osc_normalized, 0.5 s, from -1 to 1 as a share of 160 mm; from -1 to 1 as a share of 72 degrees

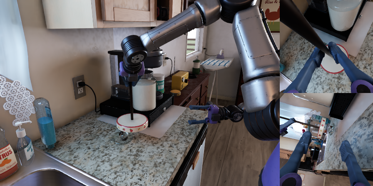R 500 202 79, 21 98 0, 0 0 -100, 65. L 486 508 278, 70 -7 -71, -9 -100 0, 11. Camera -247 649 496, 91 -22 -34, -25 -97 -2

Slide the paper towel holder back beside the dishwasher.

[-0.001, -0.002, -0.002, 0.000, 0.000, 0.000, -0.30, 0.422, 0.627, 0.005, -0.007, 0.000, 0.213, 0.99]
